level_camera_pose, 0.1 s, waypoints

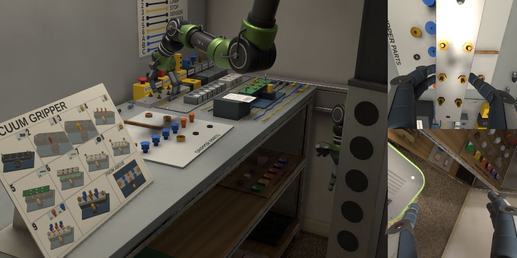R 490 719 1501, -14 87 48, -4 -49 87, 126, tips 0 -75 146, 12 74 147, -12 74 147. L -102 442 1532, 0 100 0, -86 0 52, 53, tips 0 36 145, 12 -35 146, -12 -35 147. Base. Camera 1440, 0 35 94, 100 -1 0
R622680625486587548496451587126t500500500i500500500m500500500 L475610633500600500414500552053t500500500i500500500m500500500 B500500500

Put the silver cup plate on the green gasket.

R622680625486586548497451587126 L475610633500600500414500552039t500465488i500529492m500529492 B500501500
